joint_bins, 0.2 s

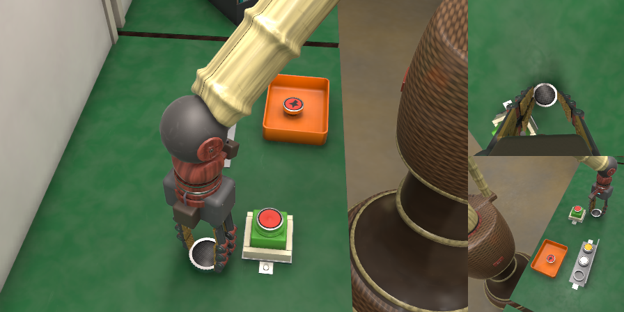R joints -57 31 57 42 -1 49 -30, 411 573 38, 1 0 -100, 100 -5 1, 55. Torso joints 249. Camera 189 922 738, 28 -59 -76, -91 -42 -1

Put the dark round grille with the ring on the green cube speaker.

128 128 128 128 128 128 128 106 128
